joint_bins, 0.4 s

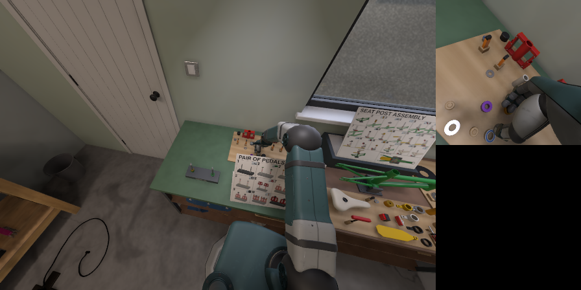R joints -18 61 81 19 0, 634 199 37, -30 -9 -95, 91 29 -31, 32, tips 15 23 124, 24 71 126, 6 70 125. Torso joints 713. Base. Head 25 52. Camera 8 205 858, 56 26 -79, 42 -91 0

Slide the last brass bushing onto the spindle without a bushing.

128 146 82 191 128 87 128 128 128 128 128 128 128 128 128 128 128 128 128 128 128
